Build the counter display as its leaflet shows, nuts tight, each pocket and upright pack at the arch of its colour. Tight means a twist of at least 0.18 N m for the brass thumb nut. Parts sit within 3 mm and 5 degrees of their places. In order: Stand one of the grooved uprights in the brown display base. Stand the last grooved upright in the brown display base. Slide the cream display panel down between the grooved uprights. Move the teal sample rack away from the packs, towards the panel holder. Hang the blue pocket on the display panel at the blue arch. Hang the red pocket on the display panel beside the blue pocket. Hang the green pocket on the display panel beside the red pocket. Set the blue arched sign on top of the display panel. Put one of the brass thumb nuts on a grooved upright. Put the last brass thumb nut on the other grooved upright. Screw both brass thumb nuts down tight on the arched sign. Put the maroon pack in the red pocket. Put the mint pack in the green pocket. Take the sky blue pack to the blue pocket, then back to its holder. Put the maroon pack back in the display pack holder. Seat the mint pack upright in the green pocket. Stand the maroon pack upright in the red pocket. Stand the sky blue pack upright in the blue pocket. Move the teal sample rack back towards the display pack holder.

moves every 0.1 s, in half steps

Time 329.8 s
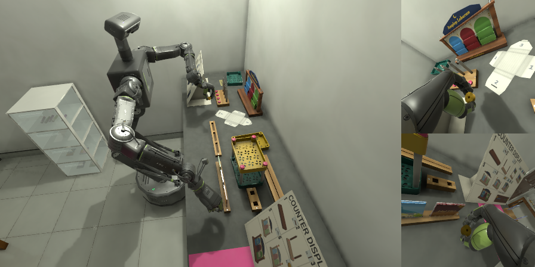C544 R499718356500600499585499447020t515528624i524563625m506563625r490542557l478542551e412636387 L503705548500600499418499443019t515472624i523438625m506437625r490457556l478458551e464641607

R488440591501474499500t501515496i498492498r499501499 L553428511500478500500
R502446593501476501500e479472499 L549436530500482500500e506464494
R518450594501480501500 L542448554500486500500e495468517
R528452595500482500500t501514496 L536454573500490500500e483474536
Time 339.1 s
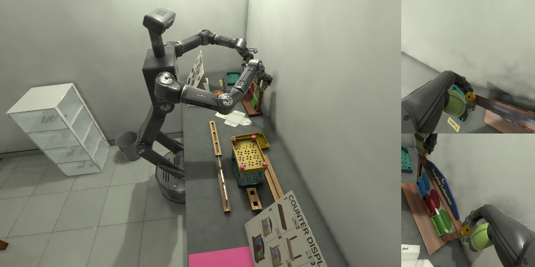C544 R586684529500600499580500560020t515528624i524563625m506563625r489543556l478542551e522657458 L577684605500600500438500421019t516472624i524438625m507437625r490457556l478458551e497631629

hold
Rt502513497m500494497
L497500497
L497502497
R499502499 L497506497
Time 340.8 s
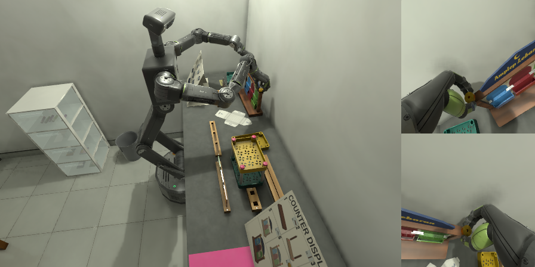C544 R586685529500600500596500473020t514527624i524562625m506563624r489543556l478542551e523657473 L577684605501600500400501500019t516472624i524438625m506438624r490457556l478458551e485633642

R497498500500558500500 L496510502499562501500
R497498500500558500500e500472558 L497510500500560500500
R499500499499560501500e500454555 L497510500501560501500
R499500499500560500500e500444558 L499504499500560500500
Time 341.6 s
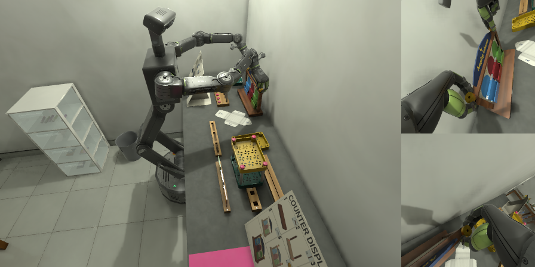C544 R586685530499600499560500420023t514526625i524563626m506564625r489543556l478542551e522646491 L576686605501600499422501562022t516474624i524437625m507436625r490457556l478458551e486637641

Rt501495500i500508499m500507500r500499502l500499501 Lt499505500i500493500m500493500r500501502l500501501
Rr501497503l501497503 Li500494500m500494500r500504504l501503503
Rt501499500r500498506l500499504 Lt499502500i500496500r500501505l500501504
Rr500499504l501499503 Lt499500500i500498500r500501503l501502505
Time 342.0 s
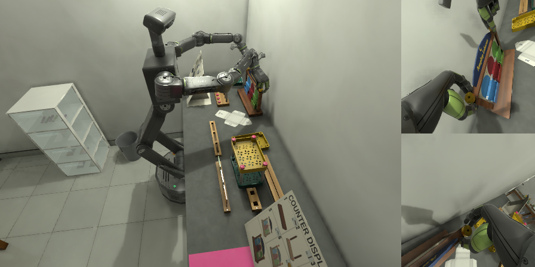C544 R586686530499600499560500420034t515522625i524571625m506571625r490540559l478540553e522646491 L576686605500600499422501562033t516478624i524431625m507430625r490459559l478460553e486637641

Rl500501504 Lr500499505l501501506
Rr500500502l501499504 Li500499500l501501504
Rr500500502l501499504
Rr500500502 Lr500500502l500500501
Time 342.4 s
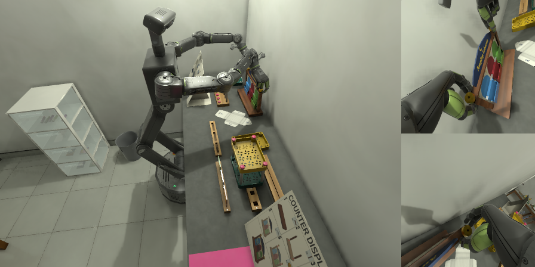C544 R586685530499600499560500420034t515522625i524571625m506571625r490540563l479539559e522646491 L576686605500600499422501562033t515478624i524429625m507429625r490459564l479461559e486637641

Rr500500502 Ll500500501
R497496497500482500500r500500502e507492479 L497498500500482500500r500501501
R497496497500452500500r500500502e514490436 L497498500501450501500r500501501
R497496494501430501500 L497496500501428501500
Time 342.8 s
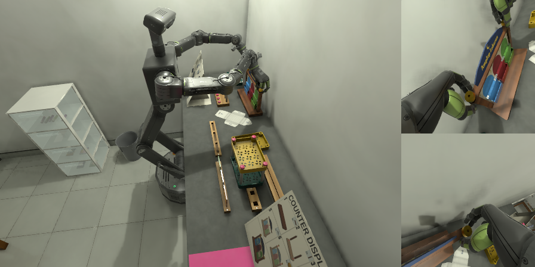C544 R586685530500600499577500437034t515522625i524571625m506571625r490540565l479539559e524645484 L576686606500600500409500541033t515478624i524429625m507429625r490459566l479461559e484636642

R496498496501424501500 L498492496500424500500
R497498497503424500500 L498494496500422500500
R497496497501420501500 L499496499500418500500
R497496497501410501500 L500498500500408500500
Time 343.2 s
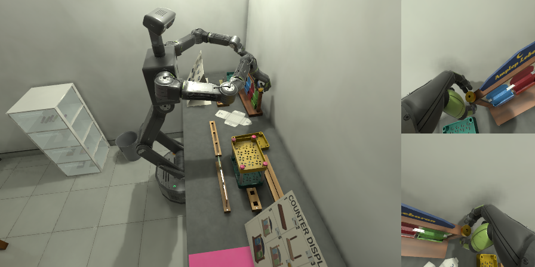C544 R586685530499600499600501492034t515522625i524571625m506571625r490540566l479539559e525647467 L576686606500600499402499482033t515478624i524429625m507429625r490460566l479461559e485632641

R497498497501404501500 L500496497500400500500
R497498494501400501500 L500494494500398500500
R500496494503408500500e496506472 L500494494500404500500e558530439
R501496496503442500500 L498498496500440500500
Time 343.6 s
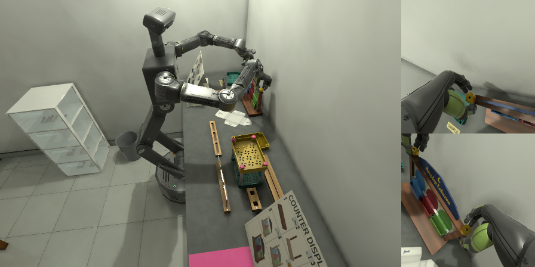C544 R586685529499600499582502557034t515522625i524571625m506571625r490540566l479539559e523649455 L577685605501600499436500423033t515478624i524429625m507429625r490460566l479461559e496634631

L496502499
L496500502500496500500
Rt500506500i500496501m501496501 Lt500495500i500504500m500505500
hold
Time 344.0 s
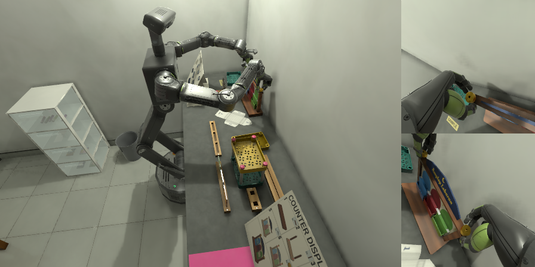C544 R586685529499600499580501560030t515525625i524570626m506569626r490540566l479539559e523649454 L576685605501600499439500420029t515476624i524431625m507431625r490460566l479461559e497636629

Ri500496500m500495500 Li500504500m500505500
Rm500498499 Lt500496500i500504500m500503500
Rt501507498i500496499m500496498r500500499l500500499 Lt500497499i500501500m500502499
Rt501513496i499493498m500493497r500500497l500500497 Lt501492498i499503499m500504498r500500497l500499498
R496498499501504499500t502517495i499491498m500492497l501500497 L497496497500506500500t501490497i499503499m499505498l501500497
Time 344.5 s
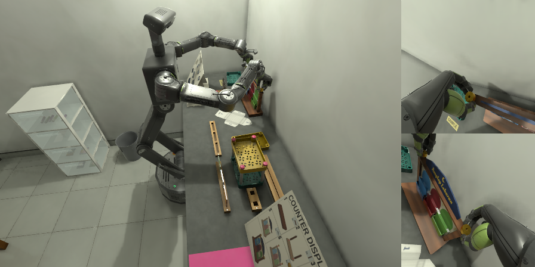C544 R586685529499600499580502560021t515530624i524566625m506565625r490540565l479539558e523650454 L577686605500600499439500421022t515471624i524435625m507434625r490460565l478461559e497636629

R496498499500534500500r500500497 L496496499500534500500t501490498i499504499m499507498r500500497l501499497
R496498499500566500500r500500497l501501497 L497498500500564500500i500504499r500500497l501499498
R496498502499578499500m499493498 L496498502500578500500t500491498r500500497l501500498
R497498503499582499500t502514496r500500497 L496498502500582500500t499490497i500505499l500500498e460498539
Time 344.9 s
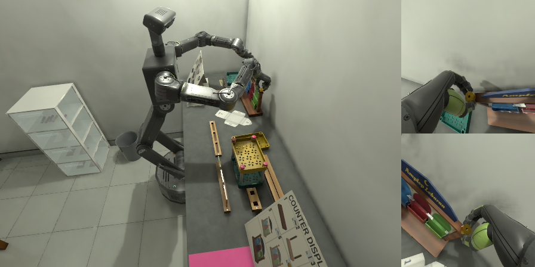C544 R586685529499600500597501524020t514530624i524565625m507565625r490540561l479540555e523649458 L576686605500600499413499451020t517470624i524435625m506435625r490460561l479460556e491637637

R499498501499582499500t502513496i499493498r500501497l500500498e510486562 L499498501500582500500t498488497m500507498r500500497l500500498
R499498501499582499500t502512496i499494498m500494498l500500498 L499498501499582499500t498487496i499506498l500500498
R500498500500582500500t503511497m500495498r500501497 L497500500499582499500m500508497r500499497l500499498
R500498500500582500500t503510497i499495498l500501498 L497500500501582499500t498489497i499505499l500499498
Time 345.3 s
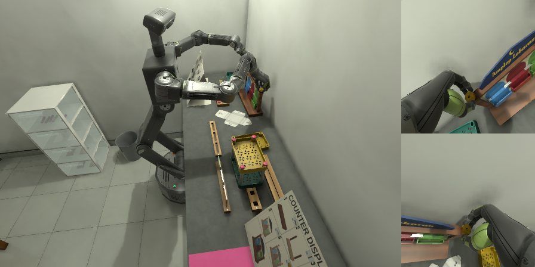C544 R586685530499600500593501463020t514530624i524565625m506565625r490541558l479540553e525647472 L576686605500600499401500511019t516470624i524436624m506435625r490460558l479460553e484637642

R497498500497580500500t503511497i499495499r500501498e492478592 L497498500501580499500t499490497i499504499m500507497
R497498500497574500500t502509498i499496499m500496499e490464592 L497498500499574499500t499492497i500503499m500505498
R497496500500548500500t500503500i500498500m500498500r500500501l500500501 L499498499499550499500t499497499i500501499m500502499
R496496499500518500500t500499500i500501500m500501500 Lt500501500i500499500m500499500r500500501l500500501
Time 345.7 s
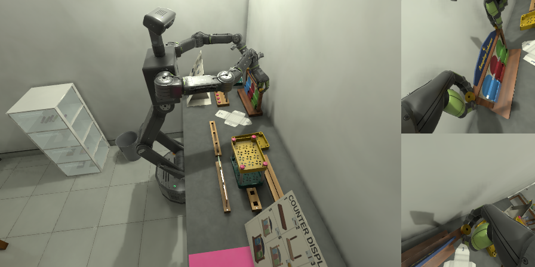C544 R586685530500600499564500423021t514530624i524566625m506566625r490541556l478541551e523643488 L576686606500600499418501557020t516471624i524436624m506435625r490459557l478459552e485639641

Rt500497500i500502500m500502500l500499501 Lt500502500i500497500m500497500
Rt500495500i500504500m500504500 Lt500504500i500495500m500495500
Rm500503500
Rt500497500i500502500r500500501l501500501 Lt500503500i500498500m500497500l500501501
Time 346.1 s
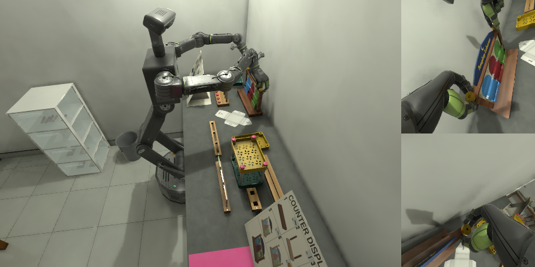C544 R586685530500600499563500422029t514525624i524569625m506569625r490541558l478540552e523642489 L576686606500600499419501558028t516474624i524432624m506431625r491459558l478459553e485640641

Rt501498500m500501500r500498503l500500503 Lt500502500i500499500r500500503l500500502
R498498496500496500500t501498500i500501500m500501500r500499506l500499503e501492499 L497498497500496500500t499502501i500499501r500500504l500500503
R498498496500470500500m500501500e509486464 L497498497500470500500r500501503l500500503
R497496494501440501500l500500502 L497496497501440501500i500499501r500500502
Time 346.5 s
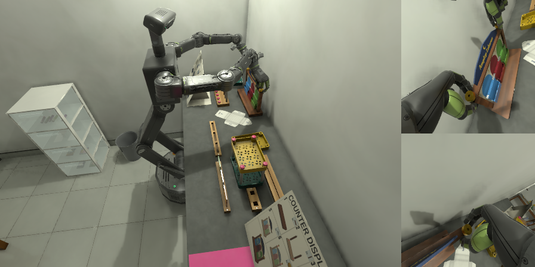C544 R586685531500600499570499428032t515523624i524571625m506570625r490540563l478539555e524641485 L576686606500600499413500550032t515477624i524430625m506430625r491459562l478459556e484639642

R496498493501424501500r500500502l501500502 L497494494501424501500t500501500i500499500m501499500r500500502l500500502
R496500493501420501500r500500502e506504415 L498496493500418500500e504514493
R497500494501416501500l501500502 L498498496500416500500r499500502
R499498499501410501500l500500502 L499500499500408500500r500500503l501502502
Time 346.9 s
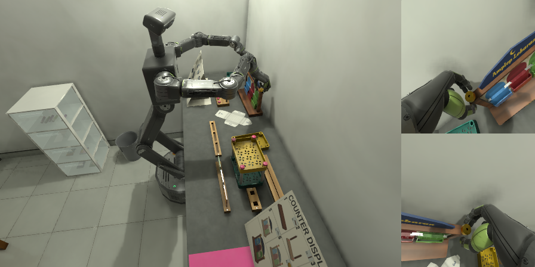C544 R586685529499600499598501481033t515523624i524571625m506571625r490540565l479539557e525642466 L576686605499600499400499493033t515478624i524429625m507429625r490459564l478459558e485639641

R499498499501404501500r500500501 L500496497500402500500r500500502
R498498496503402500500l500500502 L501494496500400500500r500500502
R498498493504406501500l500500501 L500496494500404500500
R498496496503436500500 L498496496500434500500e541496454
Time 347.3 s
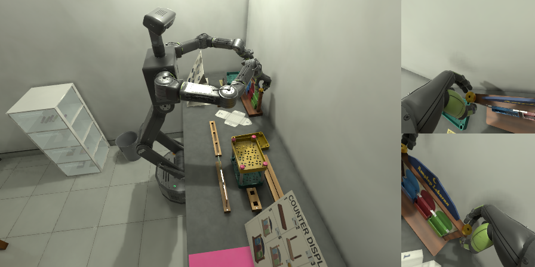C544 R586685529499600499586502550033t515523624i524571625m506571625r490540566l479539560e523644453 L577685605501600499430500429034t515478624i524429625m507429625r490460566l479461559e495640632

R500496497501474499500 L496498499501472501500
hold
R496500502t500502500i500498500m500498500 Lt500497500i500502500m500502500
Rt500504500i500495500m500495500 Lt500495500i500504500m500505500
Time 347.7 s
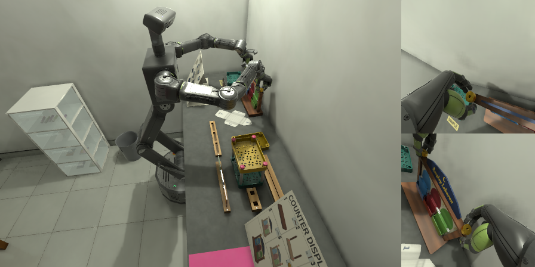C544 R586685529499600499580501560032t515523624i524571625m506570625r490540566l479539560e523644452 L576686605500600499439500420033t515477624i524429625m507429625r490460566l479461559e497639629

Lt500495500i500504500
Rt500504500i500495500m500495500 Lt500495500i500504500m500505500
Rt500503500 Lt500498500i500501500m500501500
Rm500498499 Lt500493498i500503499m500503499r500500499l500499499
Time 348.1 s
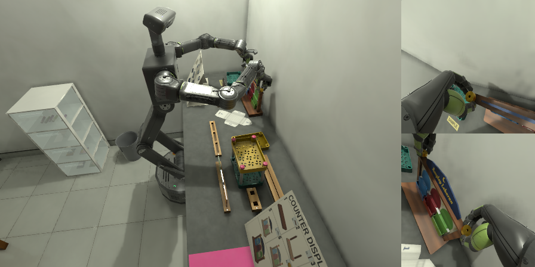C544 R586685529499600499580501560022t515528624i524564625m506565625r490540566l478539559e523644453 L576686605500600499439500421021t515471624i524434625m506434625r490460565l479461559e497639629

Rt501509498i499496499m500496498r500500498l500500498 Lt501487497i499505499m499505498r500500497l501500498
Rt501515496i499494498m500493497r500500497l501500497 Lt501484495i499507498m499508497l501500497
Rt501514496 Lr500500497l501500497
R496498499500524500500t501511497r500500497l501501497 L499496499500524500500i499508498m500508497r500500497
R497498500500558500500t501508498m500494498r500500497 L499498499500558500500t501491498i499505499m500506498r500500497l500500498
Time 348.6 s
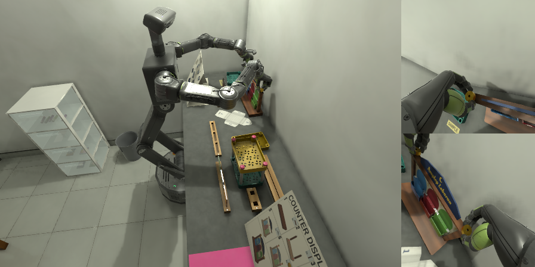C544 R586685529499600499587501549020t515530624i524564625m507565625r491540562l479540556e523644453 L577686605500600500429499430020t515470624i524435625m506435625r490460562l479461556e496639630

R496496502500576500500i499496499l500500498 L497498500499576499500r500500497l500500498
R496496502499580499500t501509498m499493498r500500497l500500498 L496498502499580499500r500500497l500500498e456498544
R499498501499582499500t502510497i499495499l500500498 L497498500500582500500t500490497m500505499l500499498
R499498501500582500500t502511497m499492498r500500497l500501498e507488571 L497498500500582500500t499489497r500499497l500499498
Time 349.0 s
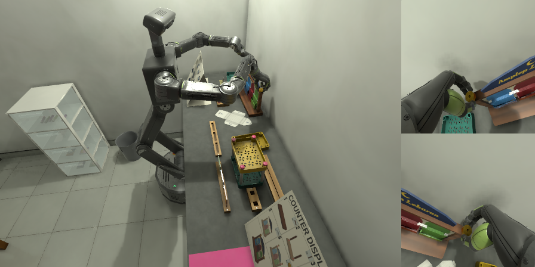C544 R586685530499600500600501490020t514529624i524563625m506565625r491540559l479540553e525644462 L576686605499600499401499483020t516471624i523435625m506435625r490460559l479460553e487639640

R500496500500582500500m500493498r499501498l500501498 L497500500501582499500
R499496499499582499500t502509498i499496499 L497500500501582499500
R499496499497582500500t502508498m500495498r500501499l500501498 L497500500500582500500m500505498r499499499l500499499
R497498500497580500500t501507498i499497499r500501499e487476601 L497500500499580499500t499490497m500504498
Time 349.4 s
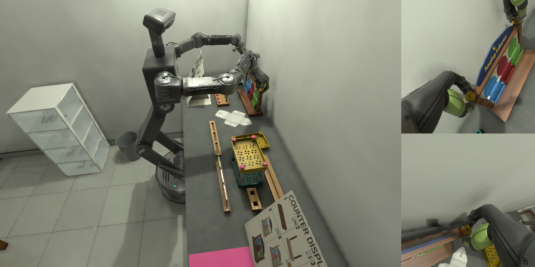C544 R586685530499600500575500434020t515529624i524563625m506565625r490541557l478541551e525642480 L576686606500600499409500542020t516470624i523435625m506435625r490459557l478459552e484641642

R496498499499556499500t500503499i500499499m500498499l500501500 L499498499500558497500t500496499i500502499m500502499r500499500
R497496497500524500500t500499500i500501500m500501500r500500501l500499501e492482531 L497498497501526499500t500501500i500499500m500499500r501501500l500501501
Rt500497500i500502500m500502500r500499501l500499501 Lt500503500i500497500m500497500
Rt500495500i500504500m500504500 Lt500504500i500495500m500495500
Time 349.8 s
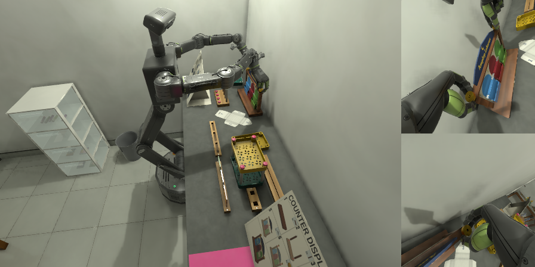C544 R586685530499600500562500422024t514527624i524565625m506567626r490540558l478541552e524638488 L576686606500600500419501558025t516473624i523433625m506433625r491459557l478460552e485642641

Rt500495500i500506500m500506500r500500502l501499502 Lt500504500
Rm500504500r500500502l501499504 Lt500504500i500498500m500497500r500500502l501500501
Rr500501505l500499503 Ll501501504
Rt501499501r500500504 Lr499500505l500501503
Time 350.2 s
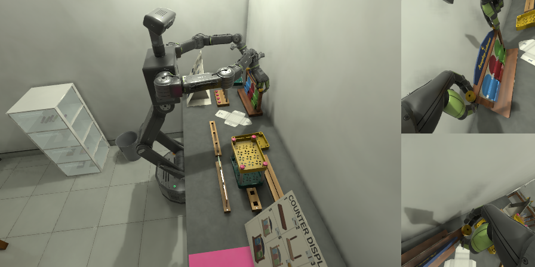C544 R586685530499600499562500422033t514523624i524571625m506571626r490541561l478540555e524638488 L576686606500600500419500558032t516477624i523430625m506430625r491459559l479461554e485642641

R497498497500476500500l500500502 L498498496500476500500t499501500i500499500
R497498497500442500500r500500502e511498433 L498498496500442500500l500500502
R497498494503422500500r500500502 L497496494500422500500r500500502e490498507
R496498493503416500500l500500502e506496409 L497494494500414500500r500500502e506518494
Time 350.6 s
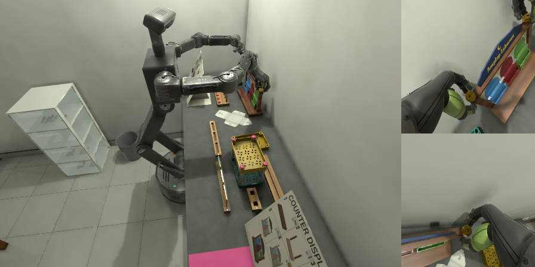C544 R586685530499600500590500456034t515522625i524571625m506571626r490540564l478540557e526637476 L576686606500600500402500519033t515477624i523429625m506430625r490460563l478461557e483641642

R497500494501412501500r500500502 L498496496499410501500r500500502l501500502
R497498497501406501500l500500502 L500496497499406501500r500500502
R497500497501402501500 L500498497500400500500r500500502
R498498496501404501500e490512441 L500496497500402500500r500500502l500500502
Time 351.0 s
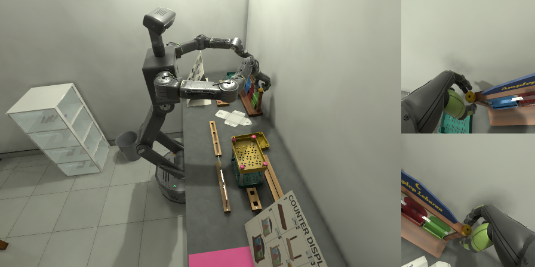C544 R586685530499600498597502526034t515522625i524571625m506571626r490541566l478539559e525639458 L576686605500600499414499449033t515477624i523429625m506430625r490460565l479461559e489643637

R498498496503410500500 L500496497501408501500l500500501e559490441
R500498497503436500500 L498496496501434501500
R500496497503472500500 L497496497501470501500
hold
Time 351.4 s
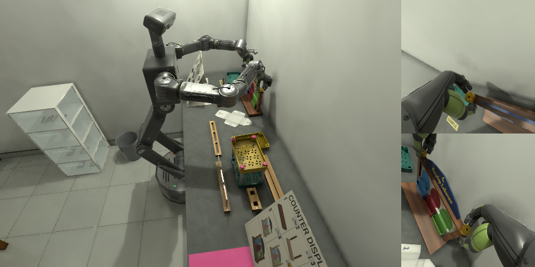C544 R586685529499600500580501560034t515522625i524571625m506571626r490541566l478539559e524641452 L577685605500600499440499420033t515477624i523429625m506430625r490459566l479461560e497642629

Rt500503500m500498500 Lt500499500
Rt500507500i500496501m500494500 Lt500495500i500503500m500504500
hold
Ri500495500m500495500 Lt500496500i500503500
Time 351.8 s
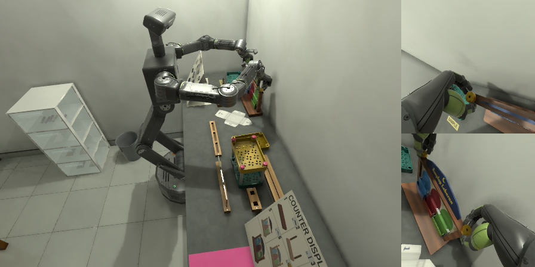C544 R586685529499600500580501560024t515528625i524568626m506566626r490541566l478539559e523641452 L576685605500600499439499421026t515473624i523431625m506433625r490459566l479461560e497642629

Rt500504499i500498499m500498499 Lt500497500i500503500m500503500
Rt500508497i500496498m500496498r500500498l501500499 Li500503500
Rt501513496i499495498m500494497r500500497l501500497 Li500503500
Ri499495499 Lt501495499i500501500r500500499
Rt501515496i499494499m500492498r500500497 Lt501491498i500502500m500503499r500500497l501500497
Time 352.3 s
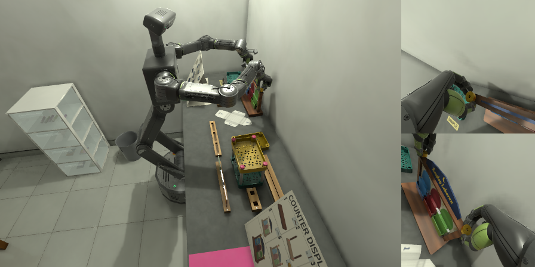C544 R586685529499600500580501560020t515530624i524565625m506566625r490540563l479540557e523641452 L576685605500600499439499421023t515472624i523434625m506434625r490459566l479461560e497642629

Rm499492497r500500497l500500498 Lt501489497i500503499m500504498
Rt501516495i499493498l500500498 Lt501488497i499505499m500506498r500500497
R496498499500520500500t501514496i499494498r500500497l500501498 L497498497500522500500i499506498m500507498r500500497l501500497
R496498499500554500500t501512497i499495499m500493498l501501498 L499498499500554500500
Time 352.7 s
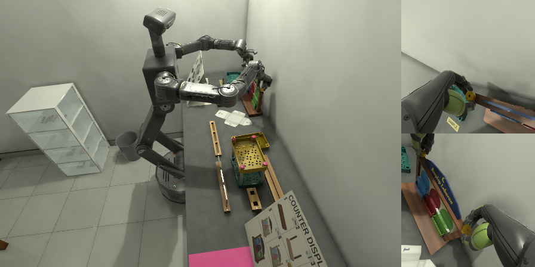C544 R586685529499600500584501555020t515531624i524565625m506566625r491540560l479540555e524640452 L577686605500600499434499425020t516470624i523434625m506435625r490460562l479461556e496642630

R496498502497576500500t501511497m500494498r499500497l500501498e507482534 L497498500499574499500t500489497r500500497
R497498503497582500500t501510497i499496499l500501498 L496500502499582499500t500490497i500505499m500505498r500500497l500500498
R497498503499582499500t501509498m500494498r500501498 L496500502501582499500l500500498
R499498501499582499500t501508498i500497499m500495498l500501498 L497500500501582499500r500499497l500499498e468498528
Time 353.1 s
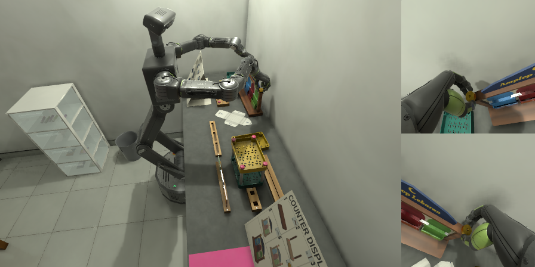C544 R586685530499600500600501500020t514530624i523565625m506566625r490541558l478541552e525638461 L576686605500600500404500474020t516470624i524434625m506436625r490460559l479461553e487643639

R500498500499582499500r500501499 L499500499500582500500t499489497
R499498499499582499500t502508498r499501499e501494589 L497500500500582500500t499487496i499506498m500505498l500499499
R499498499500582500500 L497500500499582499500m500506498r499499499l500499499
R497498500500582500500t502507498 L497500500500582497500
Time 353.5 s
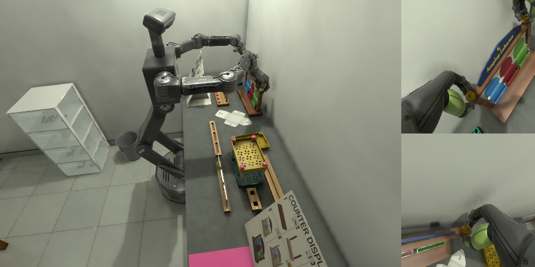C544 R586685530500600500581500441021t514530624i524565625m506566625r490542556l478542551e525637478 L576686606500600499406500534019t516470624i524434625m506436625r490459557l479460552e484643642

R497498500499560501500t501503499i500499500m500498499 L497498497500560497500t500494498i500503499m500503499
R496498499499526501500t500499500i500501500m500501500 L497498497501528499500t500501500i500500501m500499500r501501500l500501501
Rt500497500i500502500m500502500r501500500 Lt500503500i500498500m500498500
Rt500495500i500504500m500504500 L497498494t500504500i500496500m500495500
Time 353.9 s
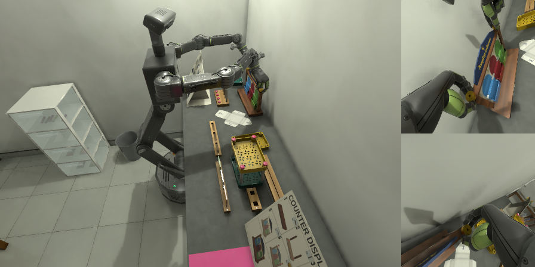C544 R586685530499600500563500422023t514529624i524566625m506568625r490542556l478542551e524637488 L576686606501600499419501558022t516472624i524433625m506435625r491459557l478460552e485644640

Ri500504500m500504500 Lt500504500i500496500
Rt500496500m500502500r500499502l500499501 Li500498500r500500501
Rm500501500r500497503 Lt499503500i500499500m500498500r500501503l501501502
Ri500501500r499499506l500498505 Lr499499505l501501505
